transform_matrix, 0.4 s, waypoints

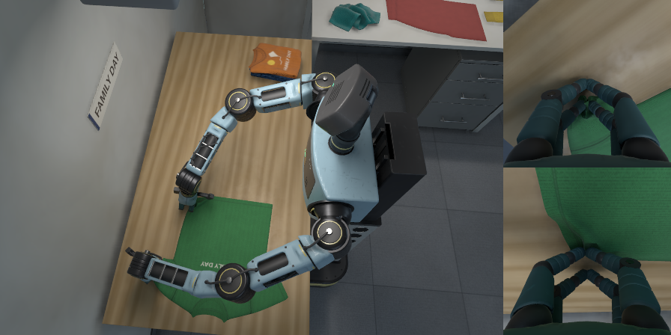R 538 25 798, 18 -2 -98, 8 100 0, 0, tips 18 -10 128, 19 6 127, -19 5 127, -19 -5 127. L 629 285 800, 14 -11 -98, -59 -81 0, 0, tips 19 4 131, 19 -5 133, -19 -8 132, -19 8 131. Base. Camera 263 468 2039, 3 -44 -90, -100 -6 0
right matrix: -0.981 0.075 0.177 0.538 0.073 0.997 -0.017 0.025 -0.178 -0.004 -0.984 0.798; gripper: 0.000; thumb: 0.018 -0.010 0.128; index: 0.019 0.006 0.127; middle: -0.019 0.005 0.127; ring: -0.019 -0.005 0.127
left matrix: 0.798 -0.586 0.141 0.629 -0.577 -0.810 -0.105 0.285 0.176 0.002 -0.984 0.800; gripper: 0.000; thumb: 0.019 0.004 0.131; index: 0.019 -0.005 0.133; middle: -0.019 -0.008 0.132; ring: -0.019 0.008 0.131
base: 0.000 0.000 0.000

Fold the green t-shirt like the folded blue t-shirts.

right matrix: -0.975 0.075 0.211 0.535 0.073 0.997 -0.017 0.025 -0.212 -0.001 -0.977 0.815; thumb: 0.018 0.010 0.117; index: 0.019 -0.021 0.109; middle: -0.019 -0.021 0.110; ring: -0.019 0.021 0.110
left matrix: 0.799 -0.572 0.185 0.624 -0.558 -0.820 -0.127 0.285 0.225 -0.002 -0.974 0.830; thumb: 0.019 -0.022 0.114; index: 0.019 0.034 0.102; middle: -0.019 0.030 0.103; ring: -0.019 -0.029 0.103
